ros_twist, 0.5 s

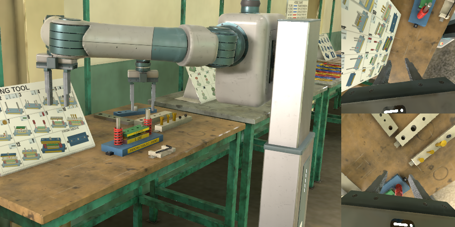R 558 -156 120, -1 0 -100, -84 -55 1, 76. L 614 323 229, 0 0 -100, -96 -28 0, 49. Base. Camera -402 1490 579, 43 -87 -24, -89 -45 3

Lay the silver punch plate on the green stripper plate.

right_twist: {linear: {x: 0.195, y: -0.129, z: -0.028}, angular: {x: 0.01, y: 0.00, z: 0.73}}
right_gripper: {position: 0.076}
left_twist: {linear: {x: 0.000, y: 0.000, z: 0.000}, angular: {x: 0.00, y: 0.00, z: 0.00}}
left_gripper: {position: 0.049}
cmd_vel: {linear: {x: 0.000, y: 0.000}, angular: {z: 0.000}}
